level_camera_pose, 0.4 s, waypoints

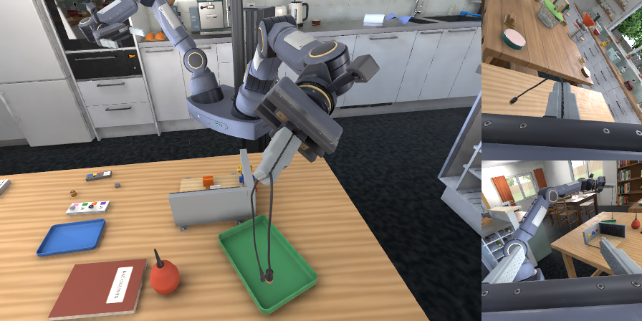R -399 154 994, 83 7 -56, -56 16 -81, 110. L 25 189 247, -51 27 -82, -73 -64 24, 1. Camera 1343, -2 57 82, 100 4 0
R400539498583507444444516419110 L506547312449527418427436524001

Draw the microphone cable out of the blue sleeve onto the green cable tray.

L506549312449527418427436524000
